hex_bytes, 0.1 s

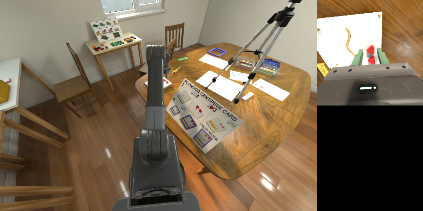R 56 673 868, 0 100 0, 80 0 61, 43. Base. Camera 725, 0 79 61, 100 0 0

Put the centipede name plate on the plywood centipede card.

7C17937A480080180E9CA800800800
